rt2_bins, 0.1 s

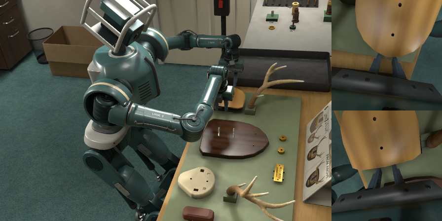R 382 153 53, 1 21 -98, 100 -3 0, 30. L 387 335 52, -1 -21 -98, -100 3 0, 31. Base. Camera 682 -1246 1118, -30 75 -60, 95 30 -10

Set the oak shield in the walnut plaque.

0 122 121 132 128 128 115 186 129 120 133 128 128 117 185 128 128 128
